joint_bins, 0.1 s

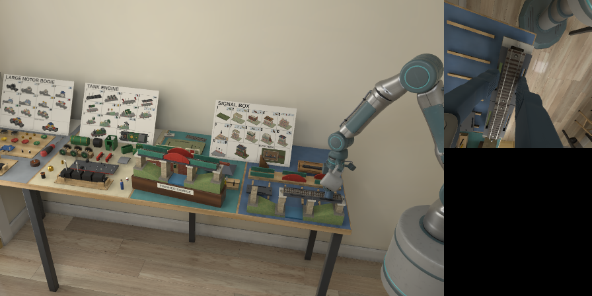R joints -38 29 125 8 28 -37, 355 277 138, -7 3 -100, -93 37 7, 35. Torso joints 248. Base. Camera -775 1023 1102, 83 -21 -52, -22 -98 5

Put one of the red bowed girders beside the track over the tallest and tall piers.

128 125 126 124 132 132 92 128 128 128 128
